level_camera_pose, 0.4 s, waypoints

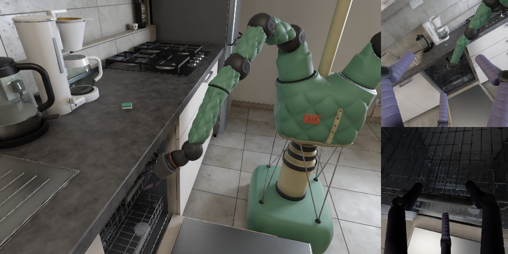R -189 626 686, -83 55 -4, -23 -28 93, 78. L 519 106 554, -90 7 42, 42 0 91, 102. Camera 1235, 1 50 87, 100 -1 0
R453656421417555496477472593078 L630527389410507542542500591102

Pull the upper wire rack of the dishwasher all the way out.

R450658421417555496477472593078 L630527389410507542542501591102
